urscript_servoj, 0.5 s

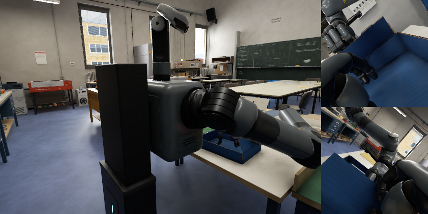R joints 47 45 -39 79 122 -69 -73, 587 -69 898, -4 47 -88, -7 88 47, 1, tips 17 22 107, 24 35 72, 6 44 75, -13 40 67. L joints 44 43 -48 85 111 -53 -65, 581 34 831, 3 -38 -92, -6 92 -38, 96, tips 17 37 106, 27 -88 124, 6 -92 124, -16 -85 121. Torso joints 629. Base. Camera -327 -502 1292, 58 79 -22, 80 -59 -2
servoj([0.8157, 0.7781, -0.6858, 1.3789, 2.1377, -1.1976, -1.2727]) # right
rq_move(253) # right
set_thumb([0.017, 0.022, 0.107]) # right
set_index([0.024, 0.035, 0.072]) # right
set_middle([0.006, 0.044, 0.075]) # right
set_ring([-0.013, 0.040, 0.067]) # right
servoj([0.7683, 0.7513, -0.8316, 1.4842, 1.9455, -0.9180, -1.1273]) # left
rq_move(0) # left
set_thumb([0.017, 0.037, 0.106]) # left
set_index([0.027, -0.088, 0.124]) # left
set_middle([0.006, -0.092, 0.124]) # left
set_ring([-0.016, -0.085, 0.121]) # left
set_torso([0.629])
set_base([0.000, 0.000, 0.0000])

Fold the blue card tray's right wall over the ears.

servoj([0.8188, 0.7749, -0.6914, 1.3720, 2.1323, -1.1980, -1.2692]) # right
rq_move(231) # right
set_thumb([0.015, 0.017, 0.117]) # right
set_index([0.024, 0.038, 0.087]) # right
set_middle([0.006, 0.049, 0.088]) # right
set_ring([-0.013, 0.041, 0.078]) # right
servoj([0.7580, 0.7399, -0.8212, 1.4687, 1.9615, -0.9211, -1.1525]) # left
rq_move(25) # left
set_thumb([0.017, 0.034, 0.109]) # left
set_index([0.026, -0.068, 0.125]) # left
set_middle([0.006, -0.069, 0.125]) # left
set_ring([-0.014, -0.068, 0.121]) # left
set_base([0.000, 0.000, -0.0002])
